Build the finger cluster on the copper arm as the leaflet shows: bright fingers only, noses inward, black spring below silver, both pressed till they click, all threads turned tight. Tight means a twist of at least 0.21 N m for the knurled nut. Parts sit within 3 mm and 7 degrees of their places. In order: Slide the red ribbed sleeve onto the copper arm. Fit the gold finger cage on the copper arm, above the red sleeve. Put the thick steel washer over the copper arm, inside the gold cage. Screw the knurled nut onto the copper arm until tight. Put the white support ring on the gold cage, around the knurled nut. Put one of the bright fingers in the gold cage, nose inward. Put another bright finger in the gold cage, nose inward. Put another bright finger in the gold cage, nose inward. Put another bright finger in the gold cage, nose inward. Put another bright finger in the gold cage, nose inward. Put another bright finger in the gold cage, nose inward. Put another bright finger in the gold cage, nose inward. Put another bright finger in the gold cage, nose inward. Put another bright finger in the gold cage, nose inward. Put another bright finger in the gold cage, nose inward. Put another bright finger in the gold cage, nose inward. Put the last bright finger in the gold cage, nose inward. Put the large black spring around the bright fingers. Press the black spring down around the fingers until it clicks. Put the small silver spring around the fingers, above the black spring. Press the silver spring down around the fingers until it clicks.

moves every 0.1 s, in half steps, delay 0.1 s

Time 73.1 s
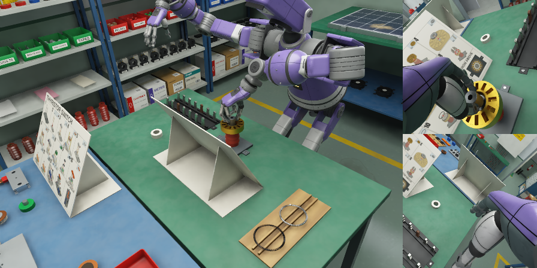C535 R445612599500600500442500418096t515488623i521606624m504606625r487607622e498614654 L518663506501600497600499500019t515471624i524436625m506438625r490457555e598594462

L500500500500578500500
L500500500500574500500e507554481
L500500500500578500500e492592479
L500500500500590500500e471596489
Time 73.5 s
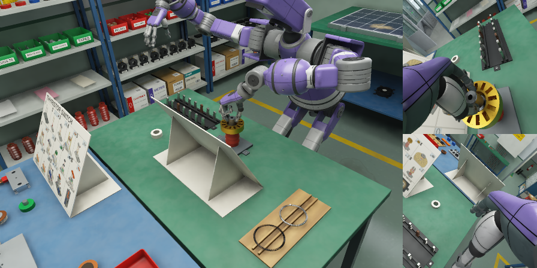C535 R445612599500600500442500418096t515488623i521606624m504606625r487607622e498614655 L518663506499600498583499445019t515471624i524436625m506438625r490457555e602601458

L500502500500596500500
L500502500500600500500
L500500500500608500500
L500502500498608499500e412514540
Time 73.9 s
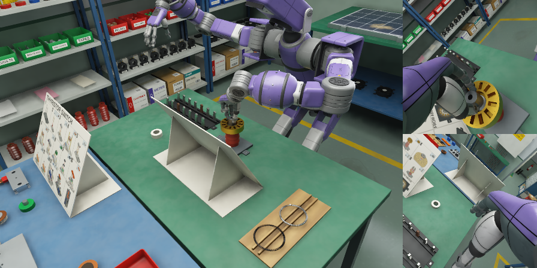C535 R445612599500600500442500418096t515488623i521606624m504606625r487607622e499614655 L518663506498600499525500403019t515471624i524436625m506437625r490457555e593617458

L502502501498608499500
L502500501498610499500e411488558
L500500500498610499500
L502500501497610501500e429470562
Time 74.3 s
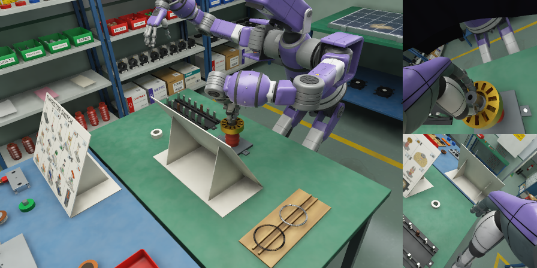C535 R445612599500600500442500418096t515488623i521606624m504606625r487607622e498614655 L518663507498600502436501423019t515471624i524436625m506438625r490457555e570619472

L502502501497606501500e445442560
L501500498496608500500e453442558
L501500498496596500500e470458545
L501500498497554501500
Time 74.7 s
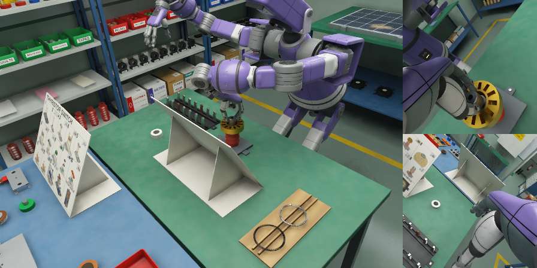C535 R445612599500600500442500418096t515488623i521606624m504606625r487607622e498614655 L518664507500600503401500489019t516471624i524436625m506438625r490457555e560609483

hold
hold
hold
L501500498497498501500t499489497i499505499m500505498
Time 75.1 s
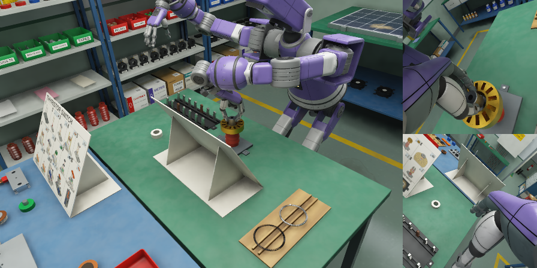C535 R445612599500600500442500418096t515488623i521606624m504606625r487607622e499614655 L518664507500600502400500497019t516471624i524436625m506438625r490457555e560608484

L501500498500494500500t500497500i500501500m500501500
L499500497500490500500t500501500i500499500m500499500
L499502497500482500500t500501500i500498500m500499500
L500502500500446500500t501502500i500498500m500498500
